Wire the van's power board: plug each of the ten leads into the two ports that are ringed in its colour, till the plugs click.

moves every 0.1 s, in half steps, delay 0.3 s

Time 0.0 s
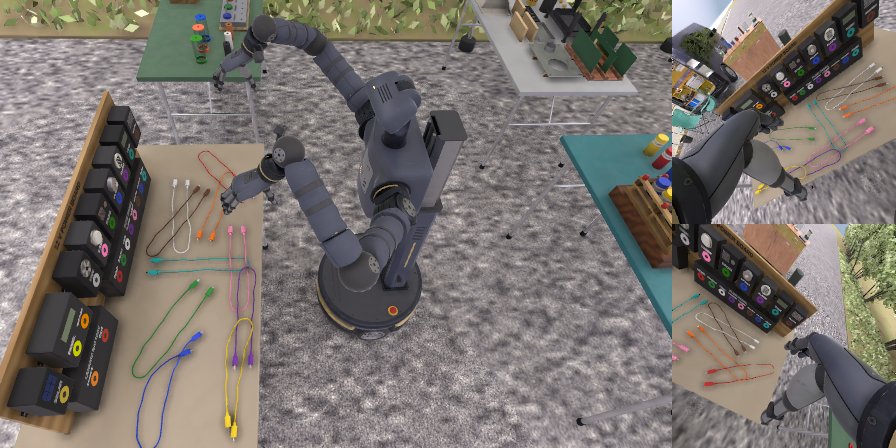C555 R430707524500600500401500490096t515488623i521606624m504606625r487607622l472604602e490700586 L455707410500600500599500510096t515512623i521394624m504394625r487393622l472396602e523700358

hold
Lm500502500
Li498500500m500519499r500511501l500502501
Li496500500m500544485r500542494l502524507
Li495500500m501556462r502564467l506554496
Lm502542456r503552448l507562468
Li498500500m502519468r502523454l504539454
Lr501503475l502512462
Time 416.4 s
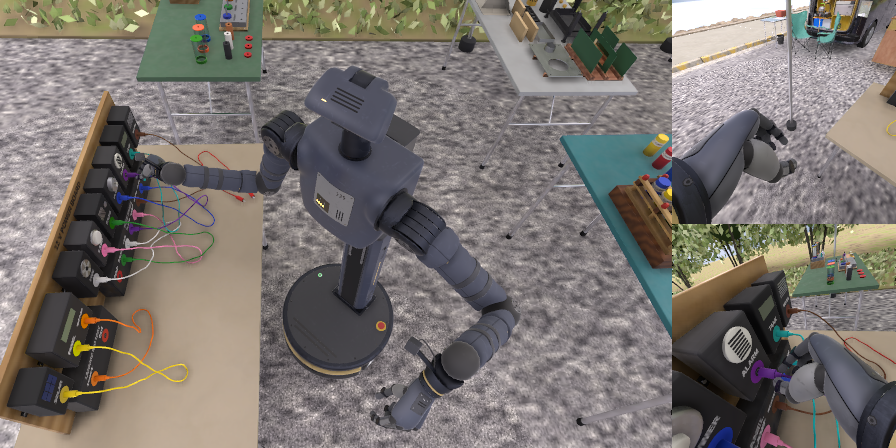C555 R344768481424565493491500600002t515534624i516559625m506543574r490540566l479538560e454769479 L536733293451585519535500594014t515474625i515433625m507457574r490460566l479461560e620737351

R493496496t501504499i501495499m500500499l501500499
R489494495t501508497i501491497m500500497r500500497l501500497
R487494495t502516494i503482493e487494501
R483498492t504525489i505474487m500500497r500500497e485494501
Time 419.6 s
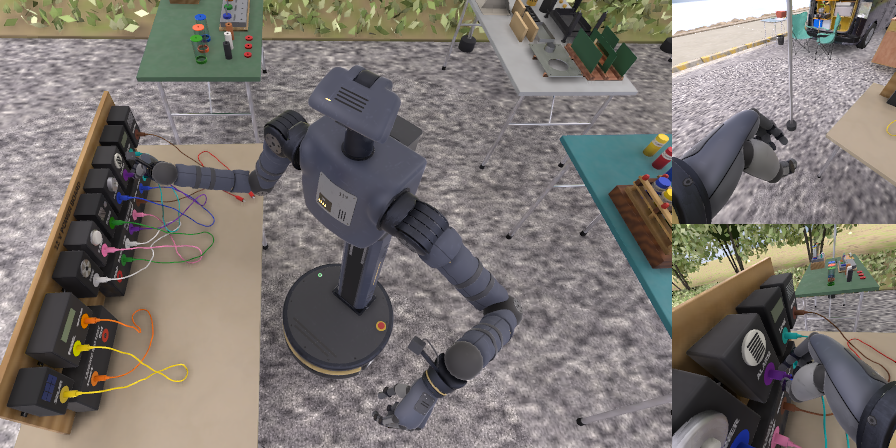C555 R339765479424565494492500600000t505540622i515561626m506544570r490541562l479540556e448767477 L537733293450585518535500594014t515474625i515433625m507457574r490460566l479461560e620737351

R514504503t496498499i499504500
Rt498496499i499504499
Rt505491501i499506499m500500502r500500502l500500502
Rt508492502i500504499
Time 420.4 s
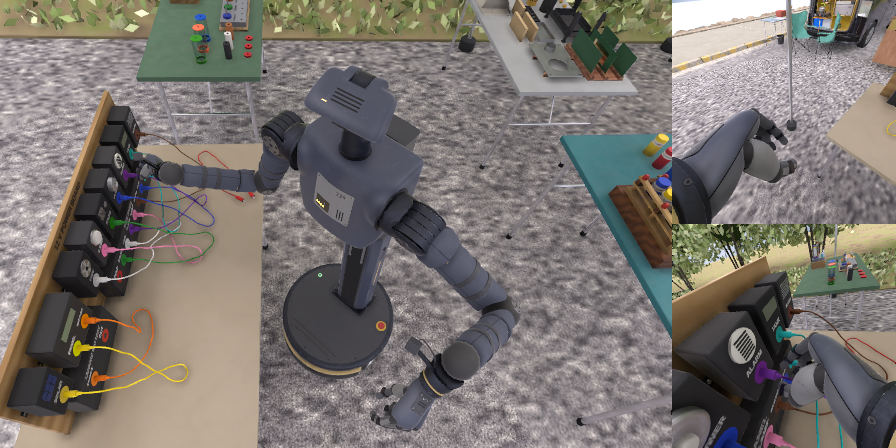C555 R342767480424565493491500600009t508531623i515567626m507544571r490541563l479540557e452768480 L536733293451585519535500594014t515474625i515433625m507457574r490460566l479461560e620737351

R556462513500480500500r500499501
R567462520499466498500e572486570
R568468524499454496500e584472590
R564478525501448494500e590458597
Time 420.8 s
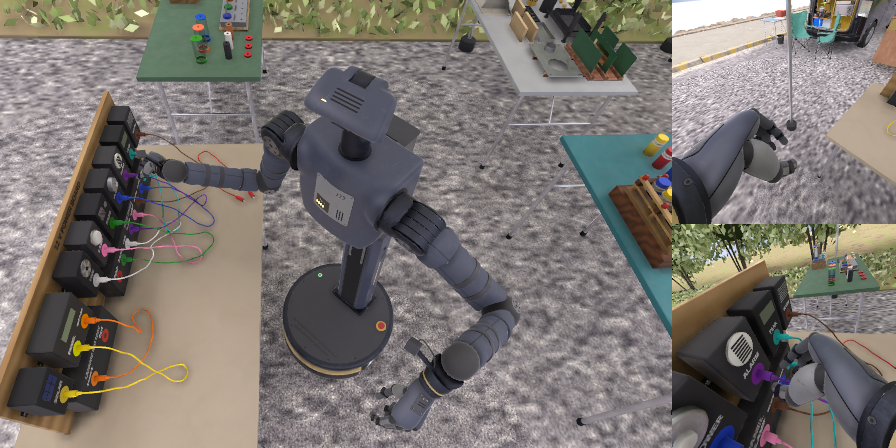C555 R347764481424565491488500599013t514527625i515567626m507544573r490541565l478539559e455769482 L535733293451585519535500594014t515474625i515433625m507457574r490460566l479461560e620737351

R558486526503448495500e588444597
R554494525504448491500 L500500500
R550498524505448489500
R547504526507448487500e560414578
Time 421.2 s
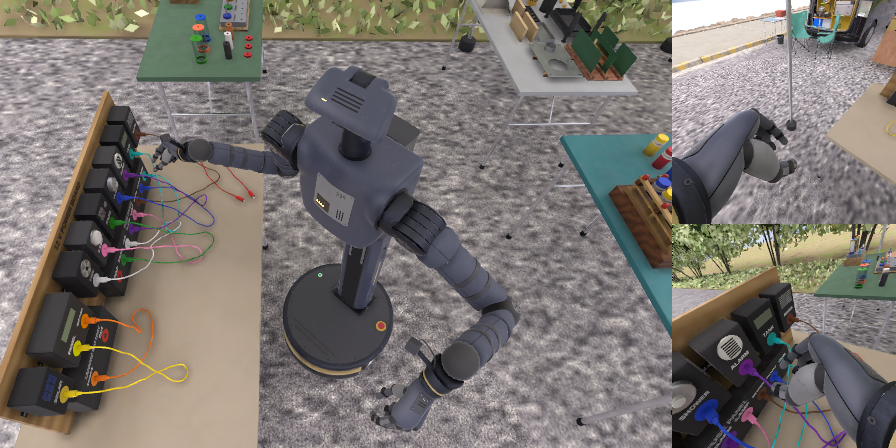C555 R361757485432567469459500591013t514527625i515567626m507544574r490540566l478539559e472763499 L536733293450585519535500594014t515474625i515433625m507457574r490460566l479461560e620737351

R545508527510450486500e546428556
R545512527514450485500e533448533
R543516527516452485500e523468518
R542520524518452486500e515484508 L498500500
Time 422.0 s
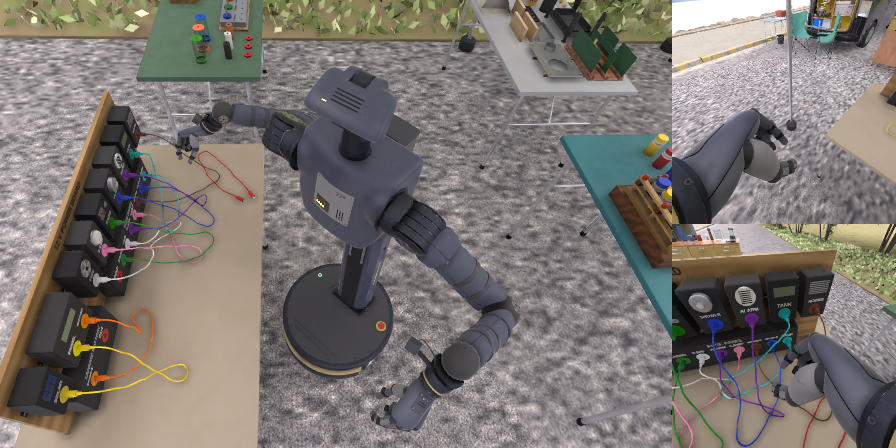C555 R383760495480583447409503541013t514527625i515567626m507544574r490540566l478539559e493739522 L536733293450585519535500594014t515474625i515433625m507457574r490460566l479461560e620737351

R543538525505448497500e493520486
R543540527498446500500e489520487
R543542525494446501500e484510496
R542544524488448499500
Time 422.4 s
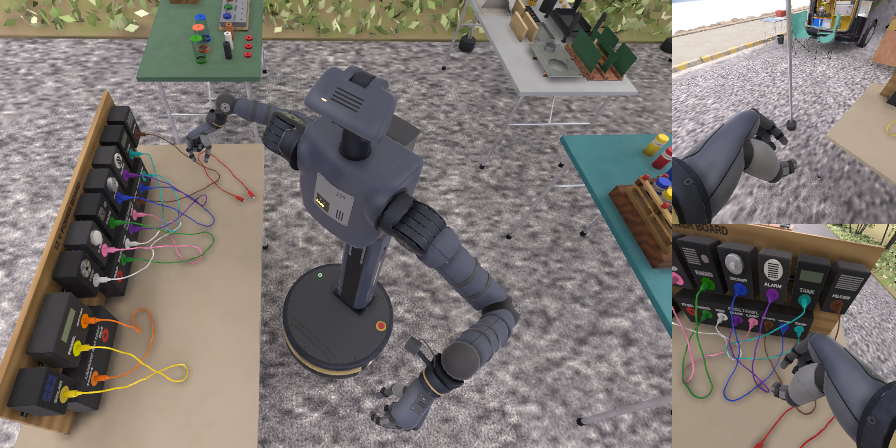C555 R393766501502588453400505505013t514527625i515567626m507544574r490540566l478539559e493742520 L536733293451585519535500594014t515474625i515433625m507457574r490460566l479461560e620737351

R542548524482452496500
R543554527477458494500
R547562526475464492500
R553572521478476491500
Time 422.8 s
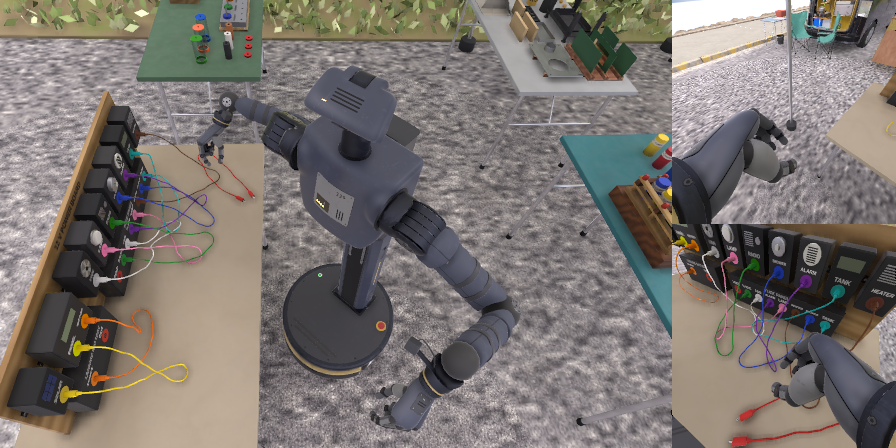C555 R403775506521586453406504467013t514527625i515567626m507544574r490540566l478539559e490744519 L536733293450585519535500594014t515474625i515433625m507457574r490460566l479461560e620737351

R557580518481486491500e492504498
R553578509487494493500
R543570500495498497500
R529556490
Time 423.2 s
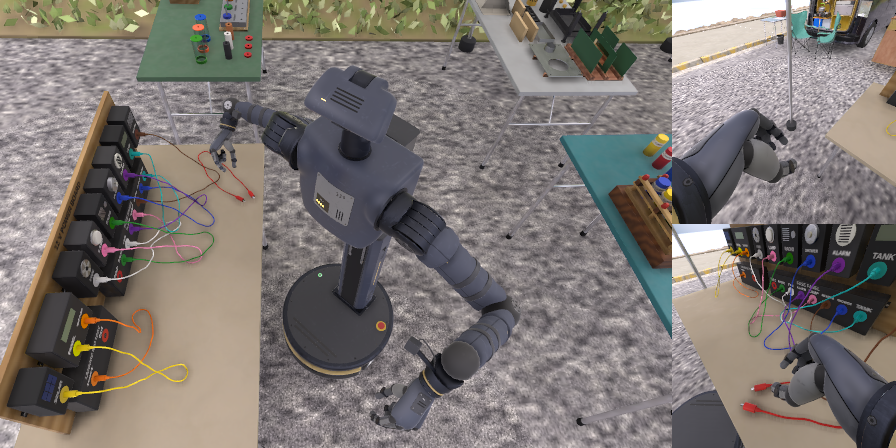C555 R414788511538576446418501443013t514527625i515567626m507544574r490540566l478539559e484745520 L535733293451585519535500594014t515474625i515433625m507457574r490460566l479461560e620737351

R517540490
R508522494
R503510497500500498500
R500504498
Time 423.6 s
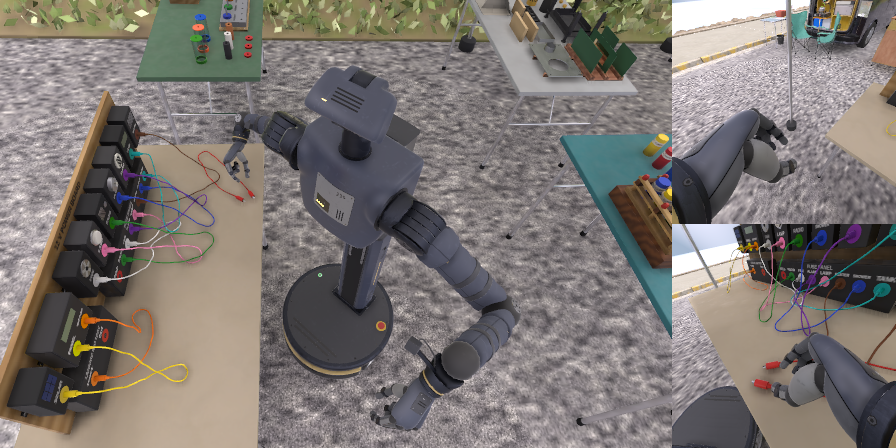C555 R423802511541571443419500441013t514527625i515567626m507544574r490540566l478539559e485747517 L536733293450585519535500594014t515474625i515433625m507457574r490460566l479461560e620737351

hold
R500500500
hold
hold
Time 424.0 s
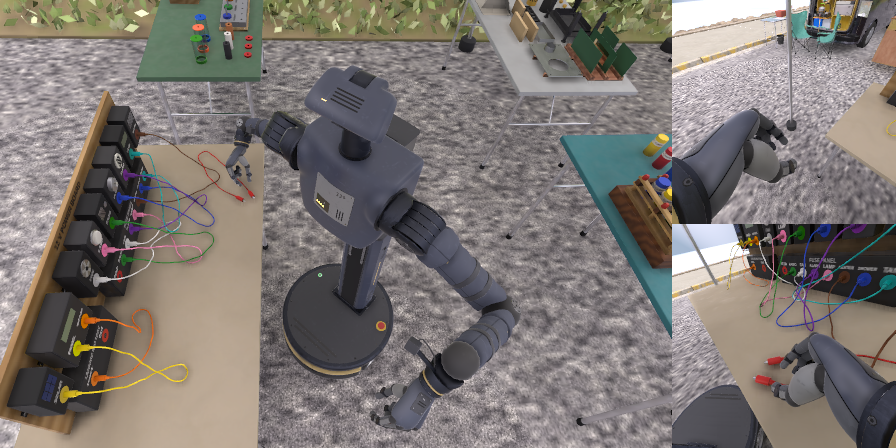C555 R424806510542571443419500441013t514527625i515567626m507544574r490540566l478539559e485748517 L536733293451585519535500594014t515474625i515433625m507457574r490460566l479461560e620737351

R509502490
R517508479500502500500
R525518471
R525524471500502500500
R518528477500502500500
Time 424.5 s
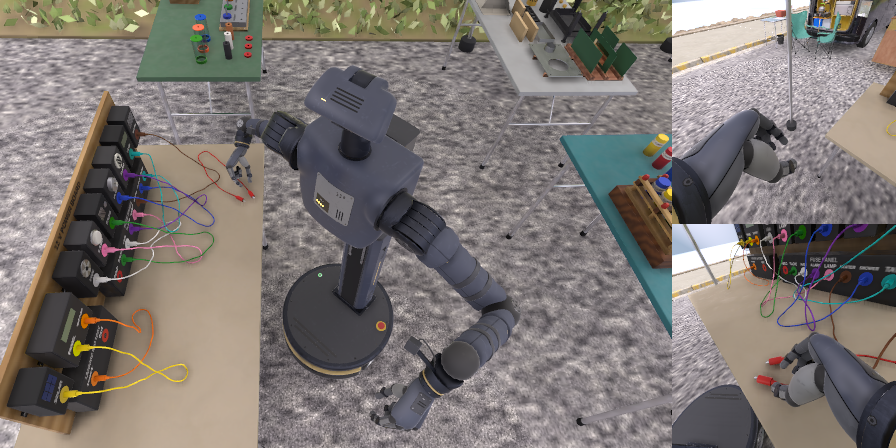C555 R425806509542571443419500441013t514527625i515567626m507544574r490540566l478539559e486749516 L535733293451585519535500594014t515474625i515433625m507457574r490460566l479461560e620737351

R510530486
R503524495
R502516499
hold
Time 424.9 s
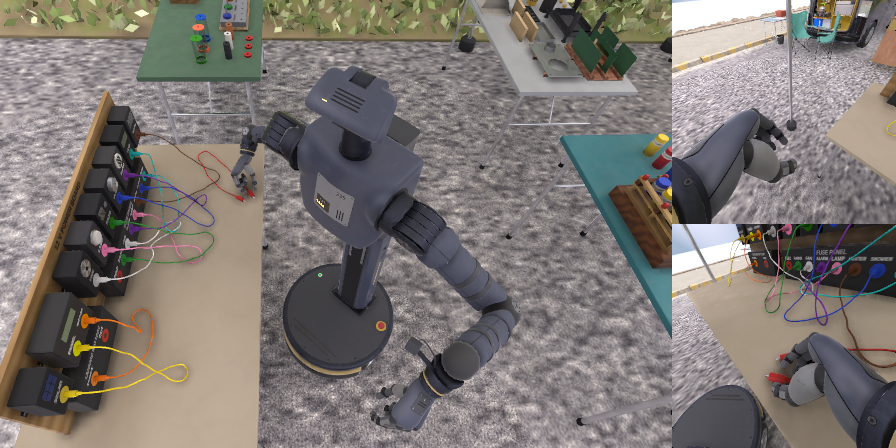C555 R430811504541571442418500442013t514527625i515567626m507544574r490540566l478539559e492751512 L536733293450585519535500594014t515474625i515433625m507457574r490460566l479461560e620737351

hold
R500502500t499505500i500495500
hold
Rt499506500i500494500
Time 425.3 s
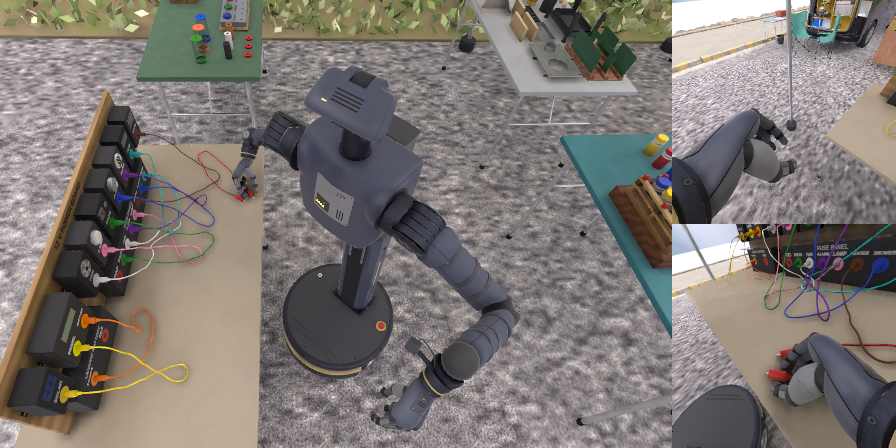C555 R430814503541571442418500442013t516527625i515567626m507544574r490540566l478539559e491752511 L536733293451585519535500594014t515474625i515433625m507457574r490460566l479461560e620737351

Rt499506500i500494500
Rt499506500i500494500
Rt499506500i501493500
Rt499506498i501493498
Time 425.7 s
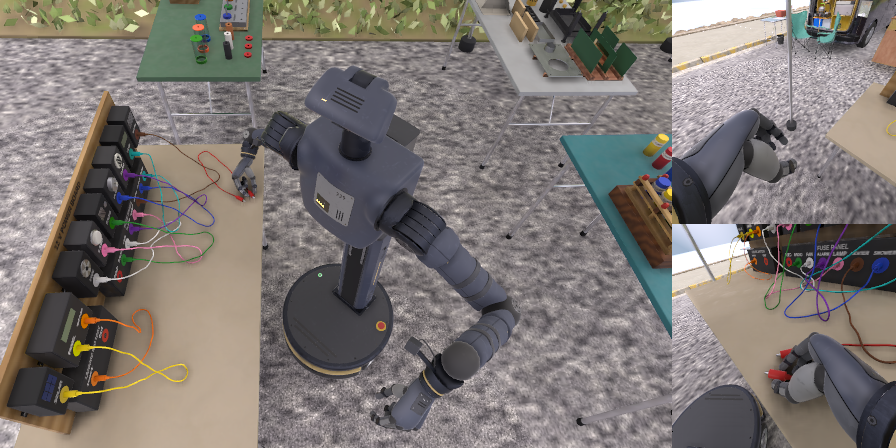C555 R430814503541571442418500442006t516532625i515562626m507544574r490540566l478539559e491752511 L536733293450585519535500594014t515474625i515433625m507457574r490460566l479461560e620737351

Rt500512495i502488495m500500497r500500497l501500498
Rt501517493i503483493
Ri503484494m500500497r500500497l501501497
Rt501518494i503483494m500500497r500500497
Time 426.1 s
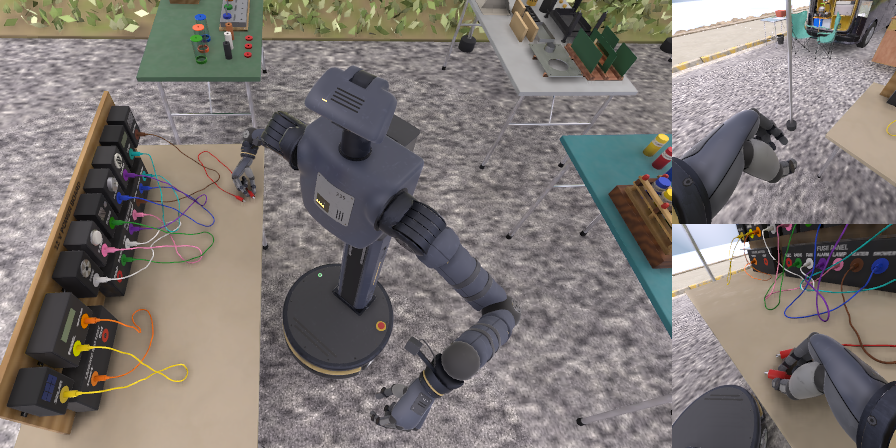C555 R430814503541571442418500442003t516534625i516560626m507544574r490540566l478539559e491752511 L536733293450585519535500594014t515474625i515433625m507457574r490460566l479461560e620737351

Rt500515495i502486495m500500497r500500497l501500498
Rt500513496i502487496m500500497r500500497l500500498
Rt500515495i502485494m500500497r500500497l500500498
R500492498t500514496i502486495m500500497l500500498
R500480490t500509498i501491497m500500497r500501497l500501498
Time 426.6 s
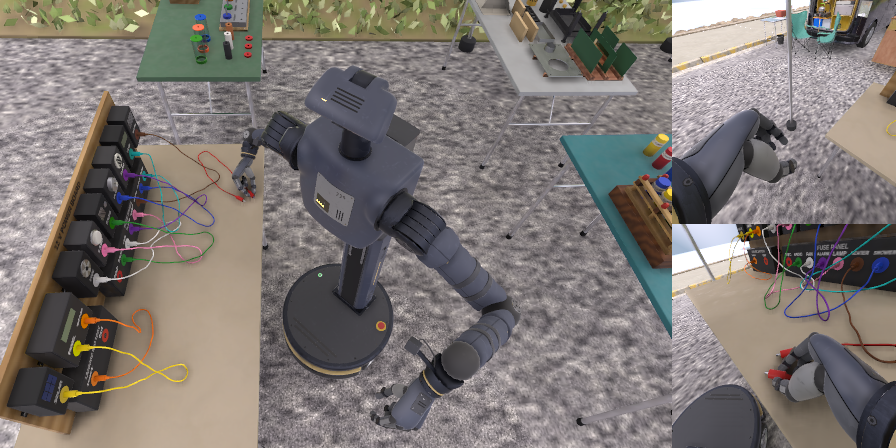C555 R430814503541571442418500442002t516535624i516559626m507544569r490540562l479540556e491752511 L536733293450585519535500594014t515474625i515433625m507457574r490460566l479461560e620737351

R500466465t500508498m500500497r500501498l500501498
R501458436i501492498m500501498
R502460412502498500500t501509497r499502500
R499468399504496501500t501510497i500491497
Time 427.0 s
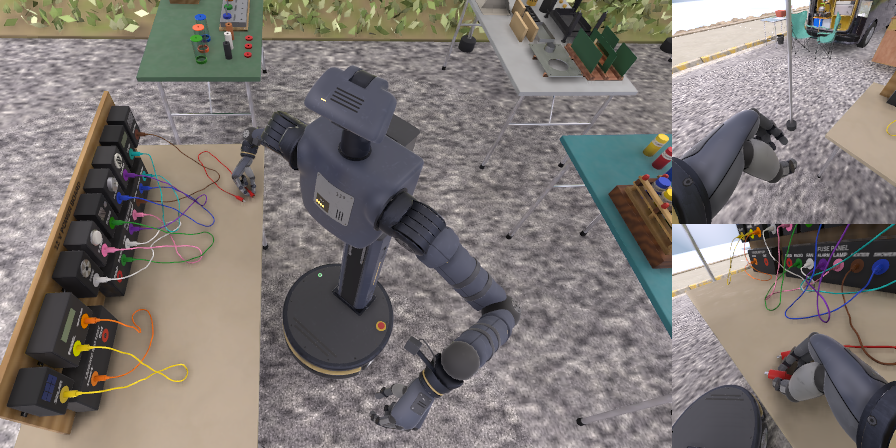C555 R430812502541571442418501442002t516534625i516559626m507544566r490540559l479540553e492752511 L535733293451585519535500594014t515474625i515433625m507457574r490460566l479461560e620737351

R495474392504494501500t501509497
R493478391506494499500t501508498i501491497
R489480392513500499500
R486482394517510498500
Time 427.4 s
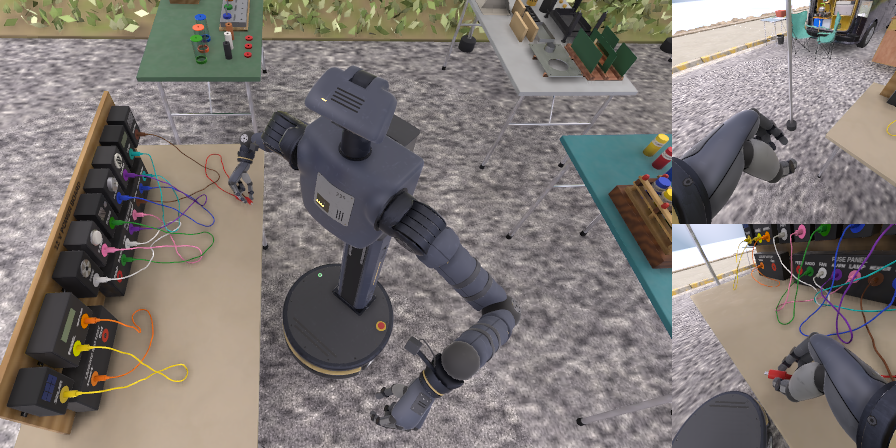C555 R431804486542572445419501441003t516535625i516560626m507545564r490542557l478541552e501752507 L536733293451585519535500594014t515474625i515433625m507457574r490460566l479461560e620737351

R480484394521516497500e505500497
R477486396524518495500e483488527
R473488399524520493500t501510497e458490539
R468490402522524493500t502512497i502489497r500501499e437504530
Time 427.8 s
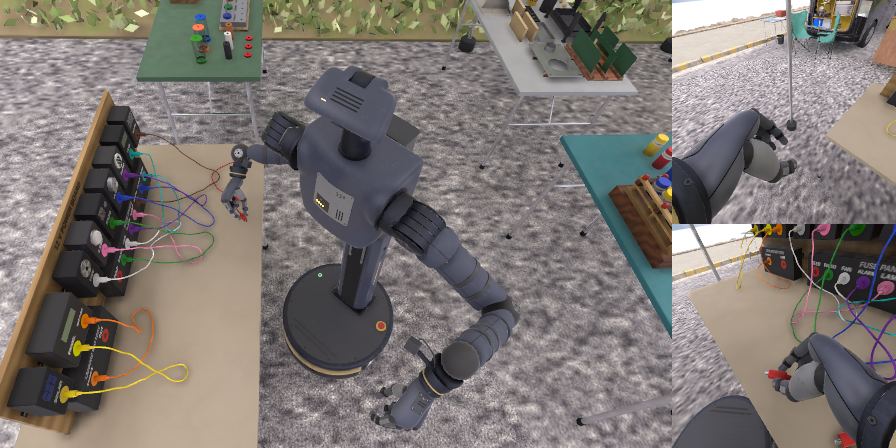C555 R428800463543576451419508442003t516534625i516559626m507545564r490542558l478541552e504755501 L535733293451585518535500594014t515474625i515433625m507457574r490460566l479461560e620737351

R461490406520530492500t502513496i502488496l500501499e428520508
R459492412518536492500t501514495i502486495m500500499e429534479
R457494422512544493500t501515495i502484494r500500499e443544456
R455494432507548496500t501517494i503483494e458544445
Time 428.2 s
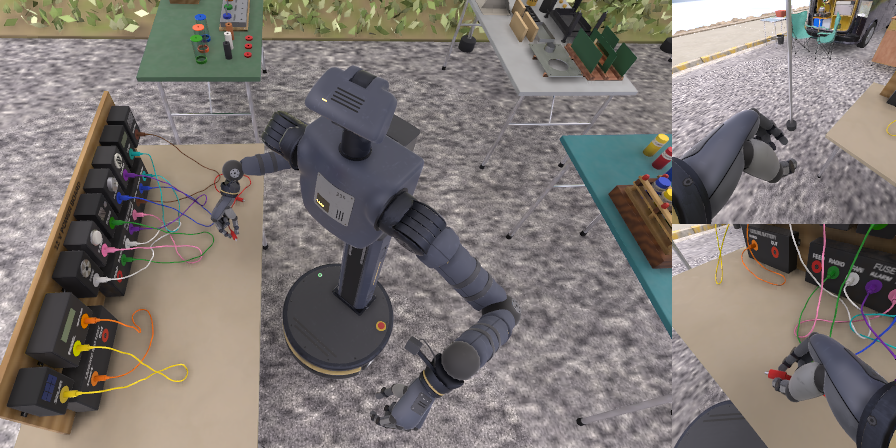C555 R423798441540582459413520456003t516534625i516560626m507545564r490542557l478541552e496754507 L536733293450585519535500594014t515474625i515433625m507457574r490460566l479461560e620737351

R456496444503552497500e467536447
R458498453499552498500e472528454
R460500460496552501500t501514495i502485495e479522460
R463500465495554503500t501509497i501490497e481520460
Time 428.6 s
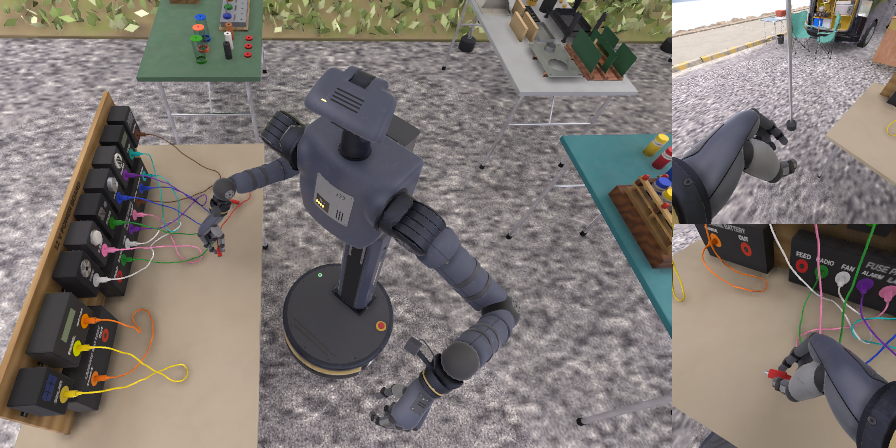C555 R414797424532584457405528486002t516535625i516559626m507545563r490543556l478542551e484762499 L535733293451585519535500594014t515474625i515433625m507457574r490460566l479461560e620737351

R464500469495554505500t500508498i501492497e483518459
R464500471495554505500m500500501e482516457
R463500473494552507500r500500501l501499501e480514456
R461502474496552509500e474514455
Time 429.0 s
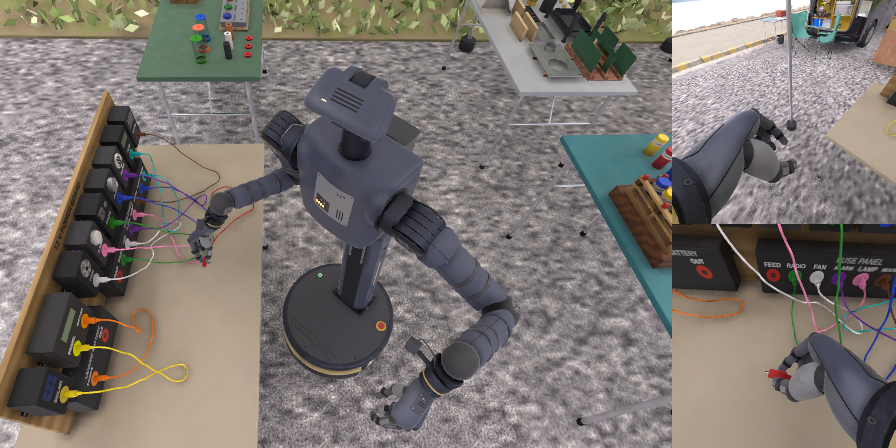C555 R405796414513583446407528522002t516535624i516560626m507545563r490543556l478542551e478768490 L535733293451585519535500594014t515474625i515433625m507457574r490460566l479461560e620737351

R460504478496554509500e468514453
R460502478496554509500e461512450
R460504480498552510500e455508448
R455504481500552510500e445504444
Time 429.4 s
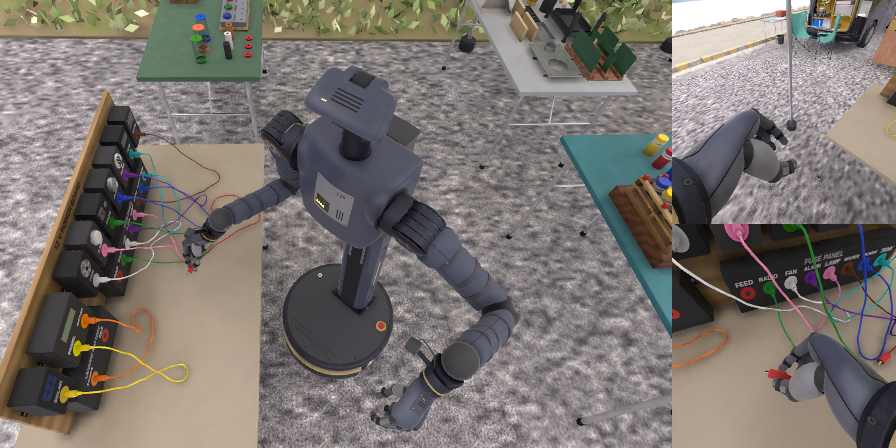C555 R396796408487581443420525555003t516534625i516560626m507545564r490543557l479541552e474771481 L536733293451585519535500594014t515474625i515433625m507457574r490460566l479461560e620737351

R451504482500552508500e438500440
R448504484498552508500e435496435
R444504487500552508500e447494422
R437506487501552506500e456490409
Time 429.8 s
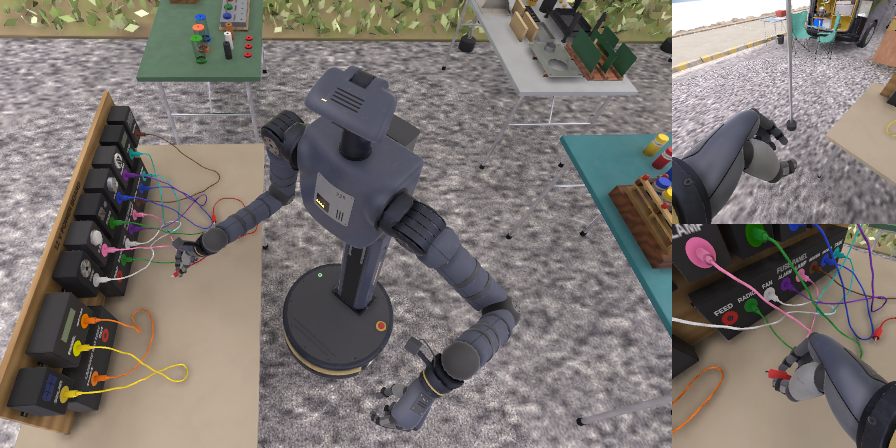C555 R387797404464579450442522578003t516534625i516560626m507545564r490543557l479541552e465773470 L536733293451585519535500594014t515474625i515433625m507457574r490460566l479461560e620737351

R431506488499550504500e453482403
R426506491500546502500t501509497i501491497e448472409
R423504494500532500500t502511497i502489497r500500499e444468431
R427504497500518500500t502513496i502487496m500500499l500501499e447470455
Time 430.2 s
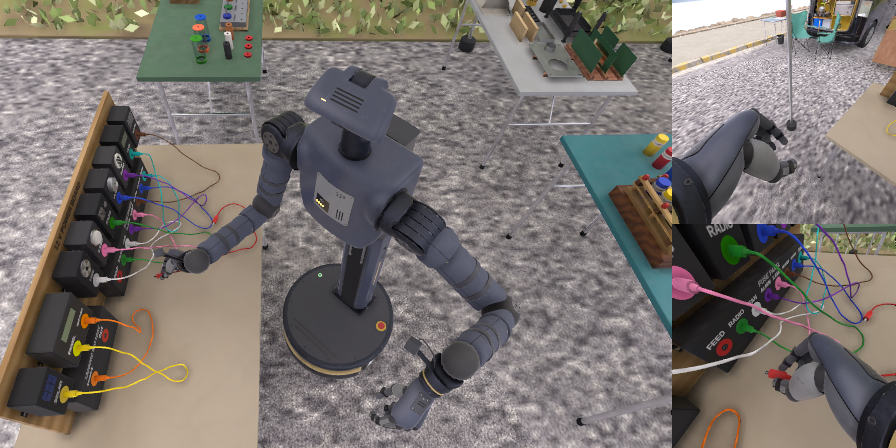C555 R373798401441575471479520596003t516534625i516560626m507545564r490543557l479541552e453772454 L535733293451585519535500594014t515474625i515433625m507457574r490460566l479461560e620737351

R440502500t500514495i502486495
R457498500t500515495i503484495
R475498500t500514495i502486495r500501499
R488498499t500509497i502490497
